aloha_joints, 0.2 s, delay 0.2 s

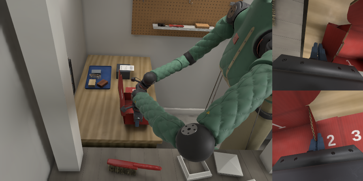R joints 17 32 -47 111 12 -77 48, 677 -124 800, 50 3 -87, 7 -100 0, 3. L joints 72 44 -105 110 66 -70 76, 640 165 855, 0 1 -100, 7 -100 -1, 4. Torso joints 845. Base. Camera 663 1015 1771, 0 -79 -62, -100 -4 6
[1.255, 0.769, -1.836, 1.926, 1.159, -1.217, 1.332, 0.04, 0.303, 0.558, -0.823, 1.931, 0.214, -1.336, 0.843, 0.02, 0.845, 0.000, 0.000, 0.000]

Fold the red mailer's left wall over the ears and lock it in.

[1.255, 0.777, -1.841, 2.017, 0.887, -1.214, 1.495, 0.56, 0.300, 0.557, -0.827, 1.926, 0.206, -1.324, 0.843, 0.00, 0.844, 0.000, 0.000, 0.000]
